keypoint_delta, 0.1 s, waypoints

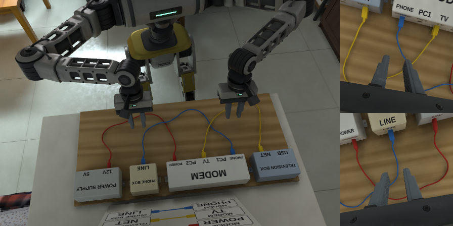R -121 779 404, 3 97 -26, -99 0 -11, 26. L 196 779 439, 3 97 -26, -99 0 -11, 26. Base. Camera 942, -2 87 50, 100 2 0

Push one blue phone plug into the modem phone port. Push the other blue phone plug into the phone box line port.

done
